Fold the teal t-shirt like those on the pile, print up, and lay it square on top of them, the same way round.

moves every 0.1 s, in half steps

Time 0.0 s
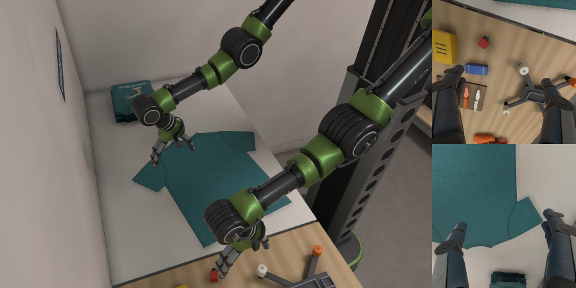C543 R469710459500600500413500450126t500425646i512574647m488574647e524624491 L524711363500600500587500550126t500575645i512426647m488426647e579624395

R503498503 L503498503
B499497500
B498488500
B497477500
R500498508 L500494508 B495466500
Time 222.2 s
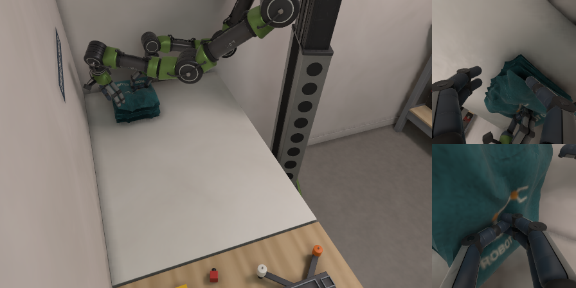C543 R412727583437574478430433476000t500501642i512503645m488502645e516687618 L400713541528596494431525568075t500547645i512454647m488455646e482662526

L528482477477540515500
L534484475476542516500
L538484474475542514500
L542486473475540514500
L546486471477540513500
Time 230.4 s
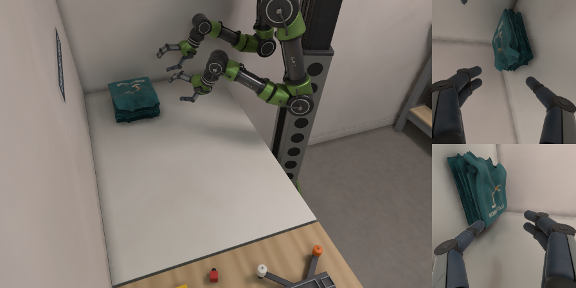C543 R448699595413541471462409487069t500456646i512542647m488542647e564695635 L467701545416543533541590485075t500547645i512454647m488455646e586690515

hold
hold
R502498501
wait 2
R500500500 L500500500
R498500501 L496500501502498499500
R494502500 L492500500506496498500
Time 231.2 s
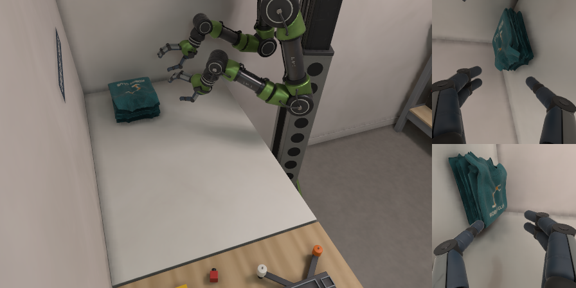C543 R449698596413541471462409487069t500456646i512543647m488542647e565695635 L466700544416543533541590485075t500547645i512454647m488455646e586690515

R490502501 L485500500508496498500
R484502501 L480500502512494498500
R480504502 L473500502516492497500
R473506502499500498500 L468500504520488496500
R469506501 L461500503522488495500
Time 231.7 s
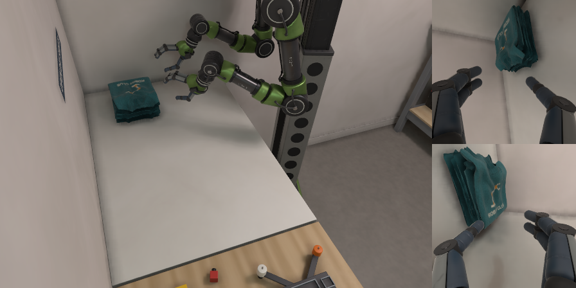C543 R445699596414541471461409487069t500456646i512543647m488542647e562695634 L461700545415542532543590496075t500547645i512454647m488455646e582691517

R465506502501500498500 L458502507524486495500
R463508501501500496500 L454502506526484496500
R461510502 L453504510528484496500
R463510501501502496500 L453504510528484496500
R462510499 L454504512530484495500
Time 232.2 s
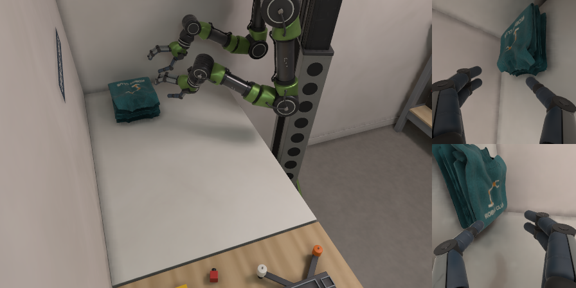C543 R437702596415543471459410487069t500456646i512543647m488542647e555696632 L451701547413539530545587517075t500547645i512454647m488455646e573694519

R462510499501502498500 L456504513530484495500
R462510499501500498500 L457502515530484495500
R462510499501500498500 L459504515527484494500
R464512498501500496500 L457504517527484494500
R463512497 L460504519527484494500
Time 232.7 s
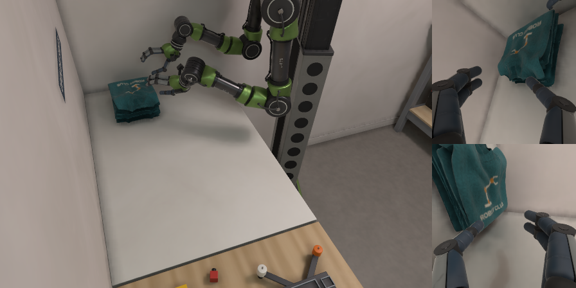C543 R429704596415545472457411486069t500456646i512543647m488542647e547695629 L442702549411537528546580539075t500547645i512454647m488455646e566695520

R463512497501502496500 L460504521528484496500
R463512495 L460504521530484495500
R463512495503500497500 L461504522530486495500
R458512494503500497500 L460504525528486496500
R456512493 L460504527526486496500
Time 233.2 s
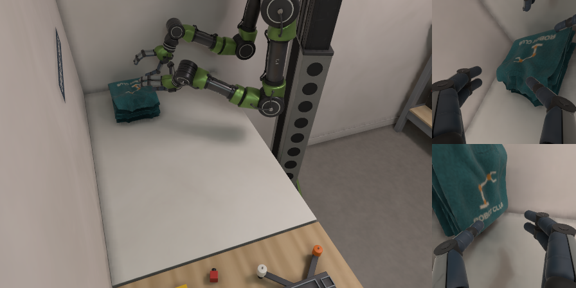C543 R421707595416548473455412485069t500456646i512543647m488542647e539695628 L434703554410535525543568559075t500547645i512454647m488455646e560695520

R455514491501500498500 L459504529524486497500
R455514491 L461504531
R457514490 L461504531
R462516491 L466506531504498499500
R469518493 L468508531
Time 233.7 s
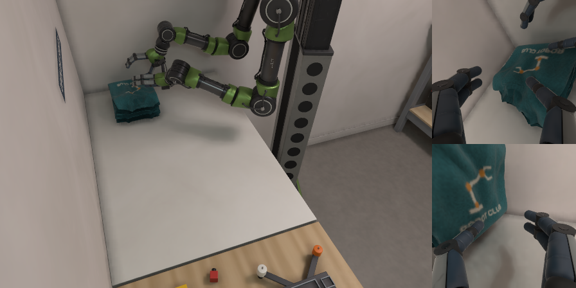C543 R412710593417549473454413485069t500456646i512543647m488542647e531693626 L426705560409534523541562567075t500547645i512454647m488455646e553696521

R477518494 L473512527
R484520496 L478516525
R493522498 L484520522
R498522499 L489522518
R500520500 L491522513
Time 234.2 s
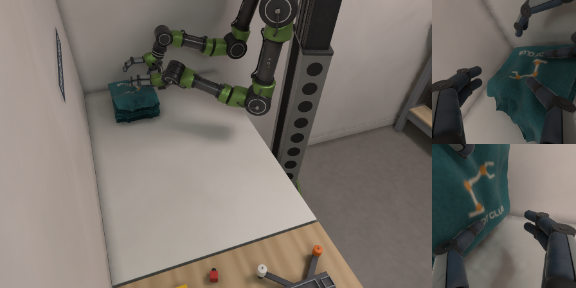C543 R409714592417548473454413485069t500456646i512543647m488542647e529692625 L422708564409535523541562567075t500547645i512454647m488455646e548695522

R502518501 L495520510
R502514501 L496516507
R502510501
L501504502
hold
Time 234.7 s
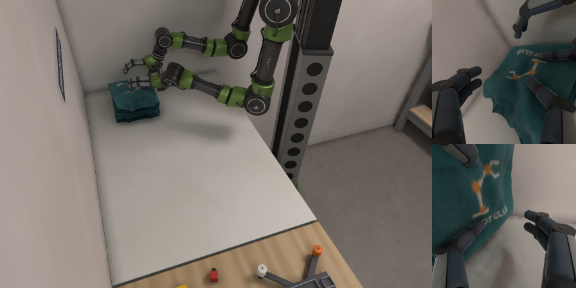C543 R409717592417549473454413485068t500458646i512543647m488542647e529692625 L420711566409534523541562567075t500547645i512454647m488455646e547695522

hold
Rt500497499
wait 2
Rt500496500
R502500499 L502500501
R500502500500502500500
R500504500t500496501 L500504500
R500506500t500495501 L500506500
R502506499 L498510499
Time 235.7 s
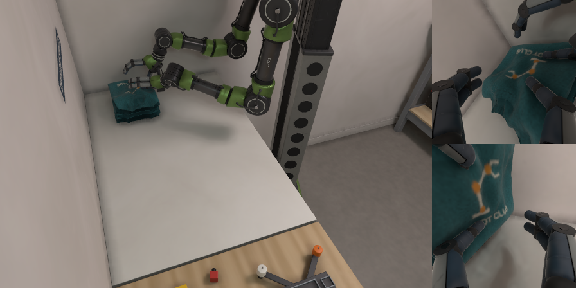C543 R409717592417549474454413485068t500457645i512543647m488542647e529692625 L420712566409535523541562567075t500547645i512454647m488455646e547695522

R502508499 L498512499
L497514497
Rt500494500 L497514497
Rt500493500 L497514497
L497514497
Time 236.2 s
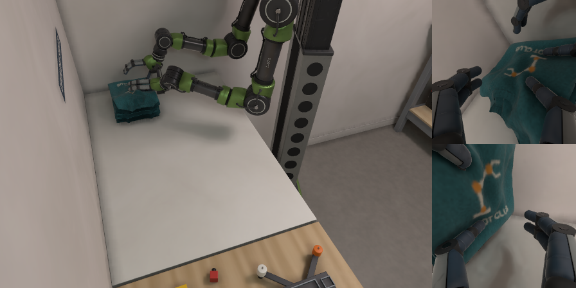C543 R409718592417549474454413485067t500458646i512543647m488542647e529692625 L420715565409534523541562567075t500547645i512454647m488455646e547695522

R500506500t500492500 L501512496
Rt500491500 L501510491
L504510486
Rt500491499 L507508483
Rt500490499 L509506481
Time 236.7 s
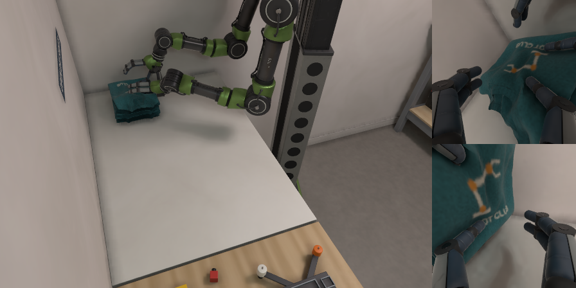C543 R409718592417549474453413485067t500458646i512543647m488542647e529692625 L420717563409534524541562567075t500547645i512454647m488455646e548695522

L509504481
Rt500490500 L509502481t500501500
Rt500490500 L509500483
L507500483
Rt500489500 L507500483
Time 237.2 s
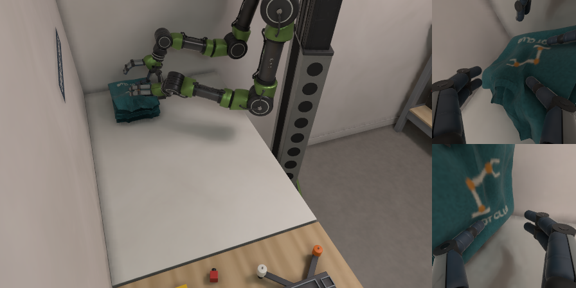C543 R409717592417549474454413485068t500457645i512543647m488542647e529692625 L421717560409534524541562567076t500547645i512454647m488455646e550696521

L509500481
L509500481
Rt500489500 L509502481
L509502483
Rt500489500 L509500483
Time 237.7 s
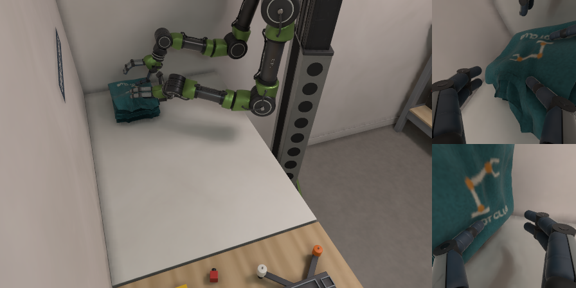C543 R409717592417549474454413485069t500457645i512543647m488542647e529692625 L423718556409534523541562567076t500547645i512454647m488455646e552696521

L509500483
Rt500489500 L507500481
L509502481
L509502481
L509502481t500499500
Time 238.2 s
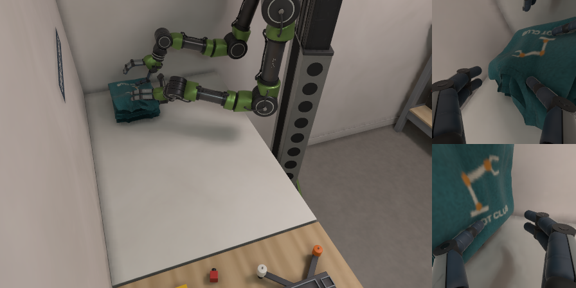C543 R409717592417549474454413486069t500456645i512543647m488542647e529692625 L424718553409534524541562567076t500548646i512454647m488455646e553696521

Rt500488500 L509502481
L511502480
L511502480t500498500
L510502478
L507500483t500499500
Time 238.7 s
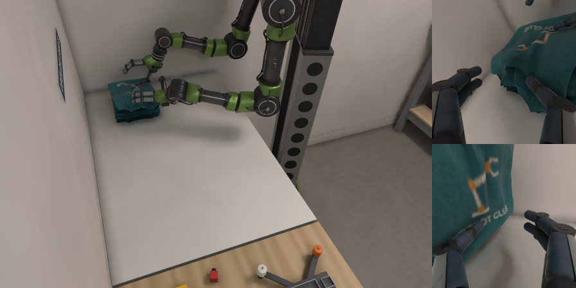C543 R409717592417549474454413485069t500456646i512543647m488542647e529692625 L426718548409534524541562567075t500547646i512454647m488455646e555696521

L506498486
L506494486
L508490485
L508486485
L507484488
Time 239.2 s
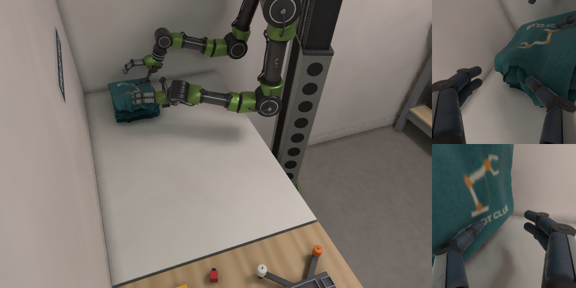C543 R409717592417549474454413485069t500456646i512543647m488542647e529692625 L427717545409534524541562567075t500547646i512454647m488455646e557696521

L505484490
L502482493
L503482495
L501482498
L499482498
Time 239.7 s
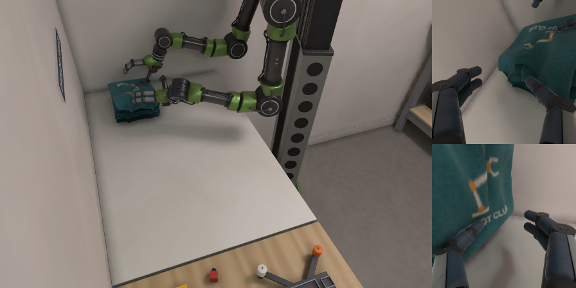C543 R409717592417549474454413485069t500456646i512543647m488542647e529692625 L428714544409535523541562567075t500547646i512454647m488455646e557696521

L499480498
L499480498
L500482500
L500484500
L500486500
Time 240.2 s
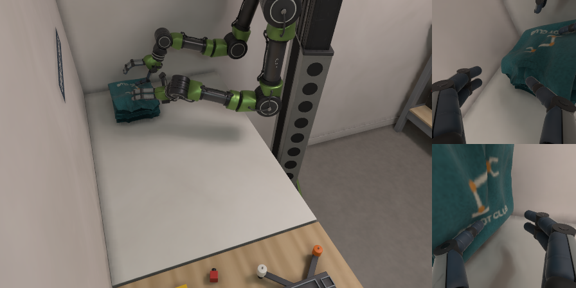C543 R409717592417549474454413485069t500456646i512543647m488542647e529692625 L428710543409534523541562567075t500547646i512454647m488455646e556696521

L500488500
L500490500
Rt500489499
hold
hold
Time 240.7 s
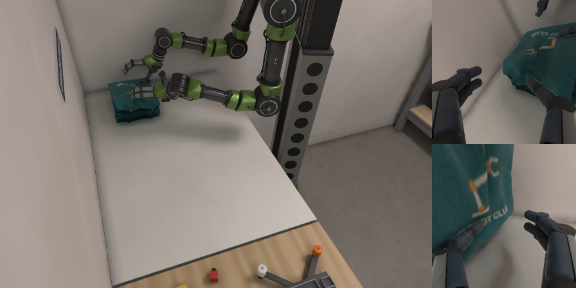C543 R409717592417549474454413485069t500456645i512543647m488542647e529692625 L427709543409534523541562567075t500547646i512454647m488455646e555696521

hold
hold
L500500500
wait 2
Rt500488500 L498498501500502500500
L495498504
L488494508498504501500
L480492510496506501500
L473488515494510502500
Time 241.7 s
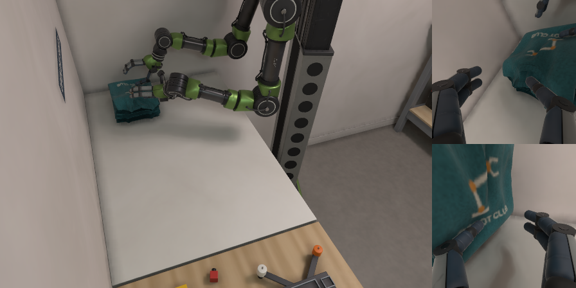C543 R409717592417549474454413485070t500456646i512543647m488542647e529692625 L426708544409534525542563566075t500547646i512454647m488455646e553696521

L466488519494512500500
L461488522492514500500
L458490526490514501500
L456492528489516499500
L454492529489516499500
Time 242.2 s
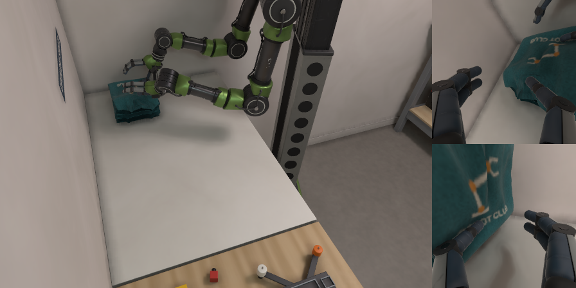C543 R409717592417549474454413485070t500456646i512543647m488542647e529692625 L418706549412536531547566558075t500547646i512454647m488455646e543695521

L455494530489516499500
L455496530490516501500
Rt500489499 L456498532492516500500
L456500534492516500500
L457502536492514500500
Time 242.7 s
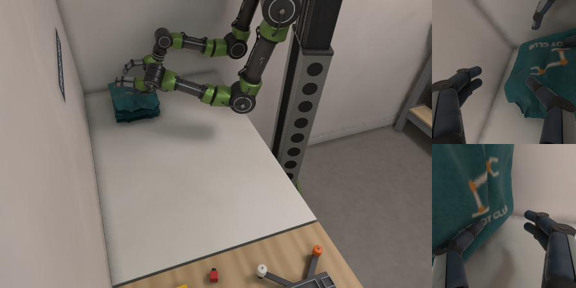C543 R409717592417549474454413485069t500456645i512543647m488542647e529692625 L409706555416538538553570548075t500547646i512454647m488455646e530693522

L455506539492514500500
L460512539
L463516536
L470520530
L478522525
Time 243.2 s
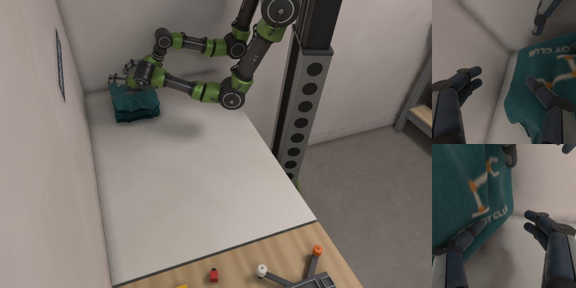C543 R409717592417549474454413485069t500456645i512543647m488542647e529692625 L401708562418539542556572542075t500547646i512454647m488455646e521690524

L486526517
Rt500488500 L491526511
L496522507
L497516505
L499510502
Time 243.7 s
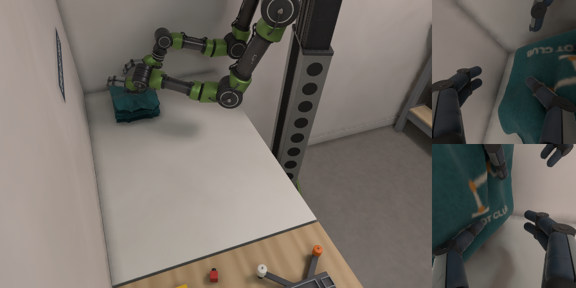C543 R409717592417549474454413485070t500456646i512543647m488542647e529692625 L399713565418539542556572542075t500547646i512454647m488455646e520689525

L501508502
L500510500
L501512498
L501512496
L500512492
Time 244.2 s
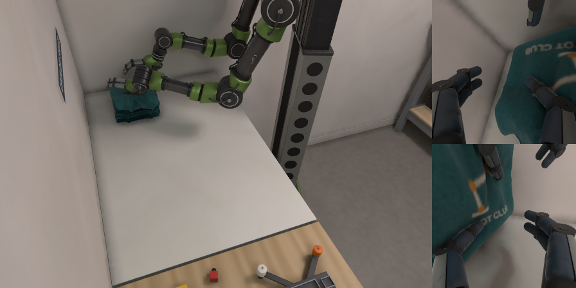C543 R409717592417549474454413485070t500456646i512543647m488542647e529692625 L399715565418539542556572542075t500547646i512454647m488455646e520689524

L498510488
L497508482
L497506478t500501500
L497504476
L497502478
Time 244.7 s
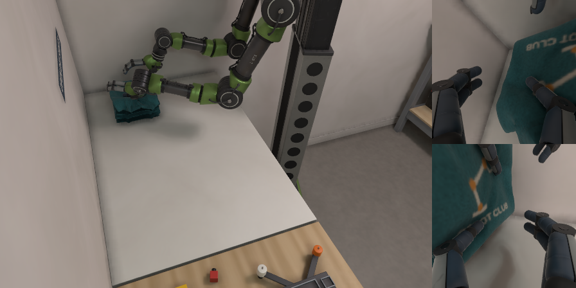C543 R409717592417549474454413485070t500456646i512543647m488542647e529692625 L398717562418539542556571542075t500547646i512454647m488455646e520689524

L495500478
L495500478
L495500478
L495502478
L497502478
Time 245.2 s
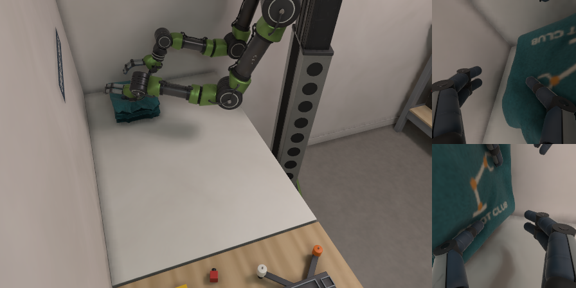C543 R409717592417549474454413485070t500456646i512543647m488542647e529692625 L397717557418539542556571542075t500547646i512454647m488455646e519689522

Rt500489499 L497502478
L497500478
L497500476
L495500476
L495502478
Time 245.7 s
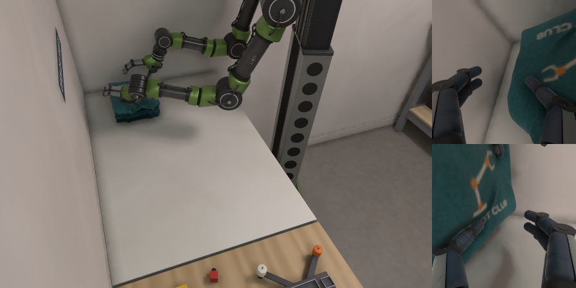C543 R409717592417549474454413485069t500456645i512543647m488542647e529692625 L396717553418539542556571543075t500547646i512454647m488455646e518688521

L495502478498500501500
L495502476
Rt500488500 L495500476
L495500476
L495502476
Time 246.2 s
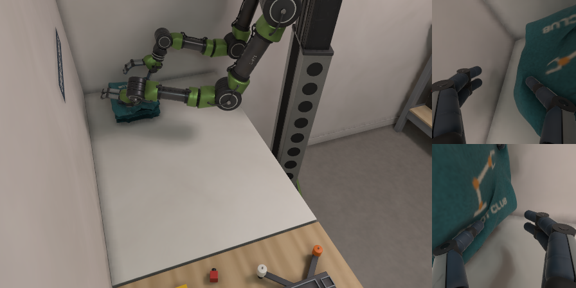C543 R409717592417548474454413486069t500456645i512543647m488542647e529692625 L395717549418539542556571542075t500547646i512454647m488455646e517688520

L497502476
L497502476
L497502476
L495502476
L497500476
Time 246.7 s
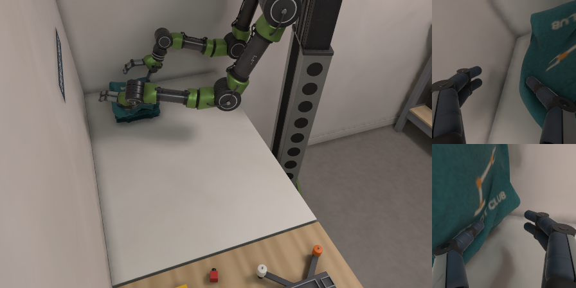C543 R409717592417548474454412486069t500456646i512543647m488542647e529692625 L394717545418539542556571543077t500548646i512454647m488455646e516688518

L497500476
L497496476t500498500
L497494476t500497500
Rt500488499 L497488476t500496500
L497484476t500495500
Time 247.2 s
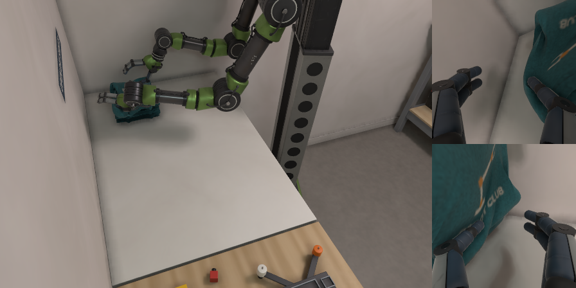C543 R409717592417548473454412486069t500456646i512543647m488542647e529692625 L394717541418539542556571543079t500550645i512454647m488455646e515687517

L499482475t500494500
L502480485t500498500
L503480491t500501500
L505480494
L506480494
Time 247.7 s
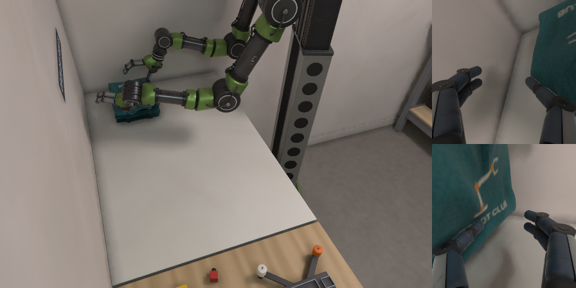C543 R409717592417549474454413485069t500456645i512543647m488542647e529692625 L394713537418539542556572542075t500546645i512454647m488455646e515687516

L506478494
L507478496
L508478498
L508480500
L508482500
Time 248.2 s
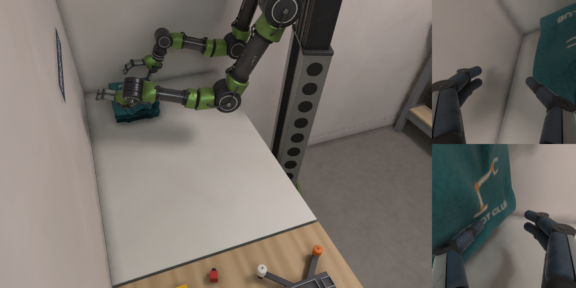C543 R409717592417548474454413485069t500456645i512543647m488542647e529692625 L395709536418539542556572542075t500547645i512454647m488455646e516687516

L506486500
L504490501
hold
hold
hold
Rt500488500 L504498501
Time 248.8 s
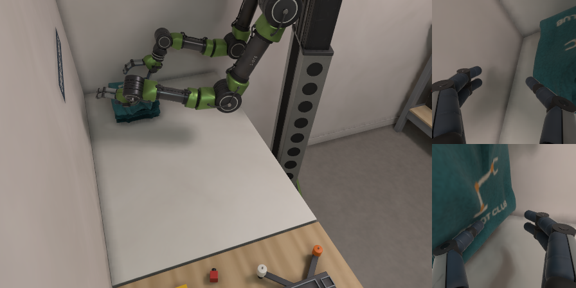C543 R409717592417548474454413485069t500456645i512543647m488542647e529692625 L396707536418539542556572542075t500547645i512454647m488455646e516688516

L507498502
L513496502499498498500
L518496503
L524494503499496498500
L530494503499494498500
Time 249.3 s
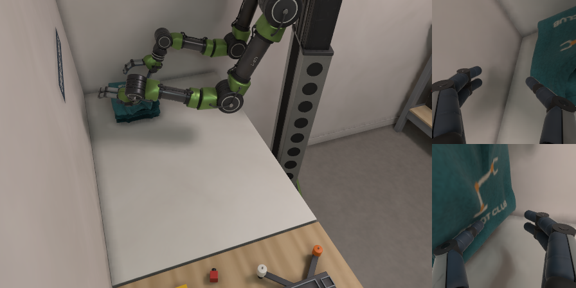C543 R409717592417548474454413485069t500456646i512543647m488542647e529692625 L398707536418540541556571542075t500547645i512454647m488455646e518689516

Rt500488499 L539494505499492498500
L546494507499492498500
L549494508499492496500
L549496510501492496500
L549496510501490496500
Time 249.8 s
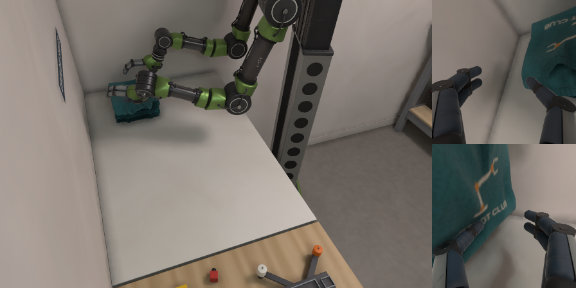C543 R409717592417548474454413485069t500456646i512543647m488542647e529692625 L406706537417542536555570545075t500547645i512454647m488455646e527692518

L550496512501490496500
L548498515499490496500
L548498515499492496500
L547498517499492498500
L546500519499492498500
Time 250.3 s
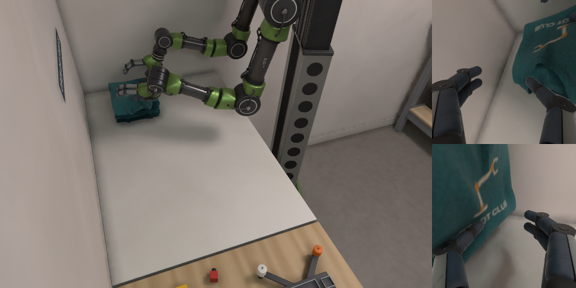C543 R409717592417548474454413485069t500456646i512543647m488542647e529692625 L416706539416544530554569549075t500547645i512454647m488455646e536694520

Rt500487499 L544502522501490496500
L544502522501490496500
L544504522499490496500
L544506522499492496500
L544508522499494498500
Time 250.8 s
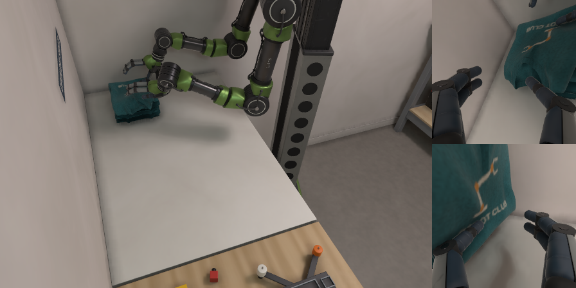C543 R409717592417548474454413485070t500456646i512543647m488542647e529692625 L424706543415546525552568552075t500547645i512454647m488455646e545695521

L544510522
Rt500488499 L542510521500498500500
L537510520
L530508516
L523506514
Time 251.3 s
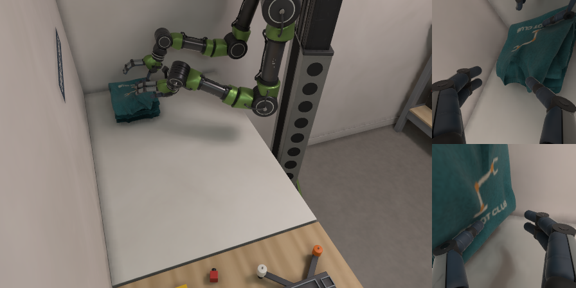C543 R409717592417548474454413485069t500456645i512543647m488542647e529692625 L433708547415547523552567553075t500547645i512454647m488455646e553696521

L517504509
L512502507
L507502504
hold
hold
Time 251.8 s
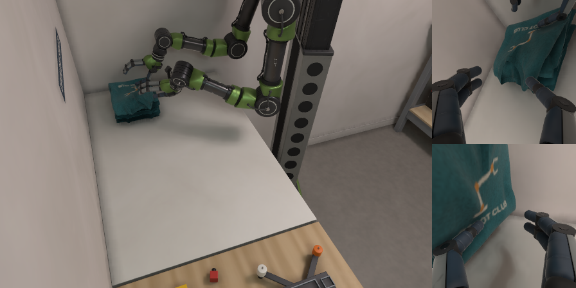C543 R409717592417548474454413485069t500456645i512543647m488542647e529692625 L435709548415547523551567553075t500547645i512454647m488455646e556696521

hold
L501500502
L501500504
L502500506
L503500510
L502502512
L502504514
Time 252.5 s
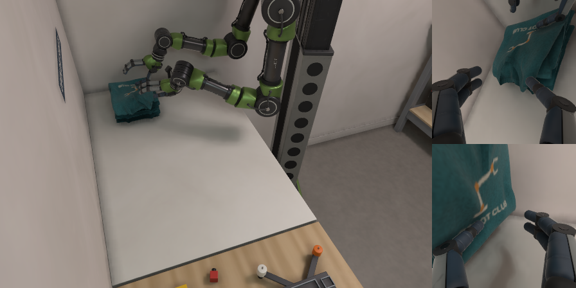C543 R409717592417548474454413485069t500456645i512543647m488542647e529692625 L435709550415547523552567553075t500547645i512454647m488455646e556696521

L503506516
L503506518
L501506518
L501508518
L501508516
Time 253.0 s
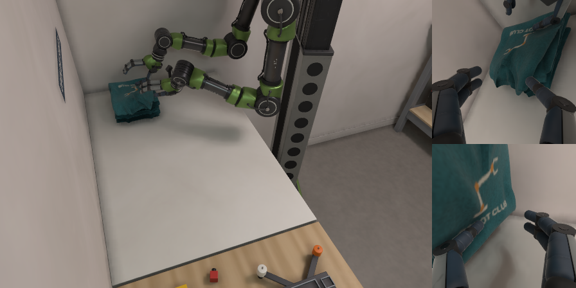C543 R409717592417548474454413485069t500456645i512543647m488542647e529692625 L436711553415547523552567553075t500547645i512454647m488455646e556696520

L500508515
L500510515
L500510515
L500512515
L498512513
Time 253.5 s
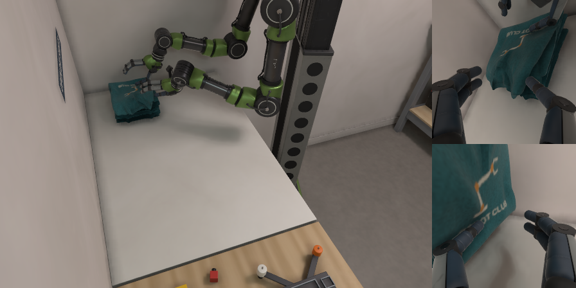C543 R409717592417548474454413485069t500456645i512543647m488542647e529692625 L435713556415547523552567553075t500547645i512454647m488455646e556696520

Rt500488500 L498512513
L498512513
L499514511
L498516507
L499518504
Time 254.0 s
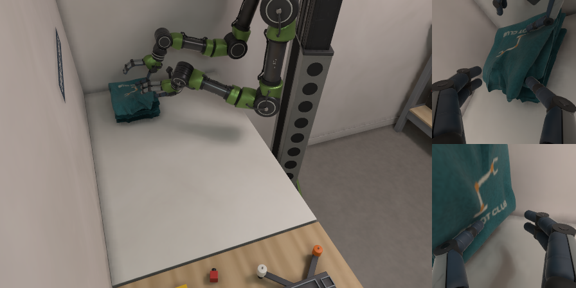C543 R409717592417548474454413485069t500456646i512543647m488542647e529692625 L435715558415547523552567553075t500547645i512454647m488455646e556696520

L501518502
L502518501
L502514499
L505510494
Rt500488499 L505506488
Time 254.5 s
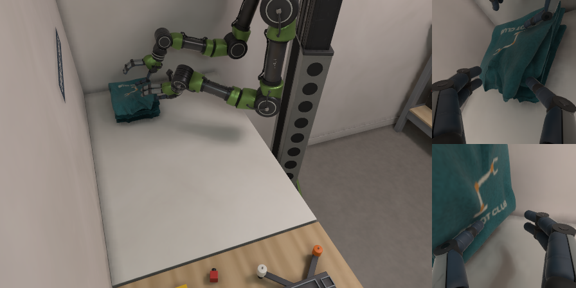C543 R409717592417548474454413485069t500456646i512543647m488542647e529692625 L435719558415547523552567553075t500547645i512454647m488455646e557696520

L507504483
L507502483
L509500481
L509500481
L507500483500498500500
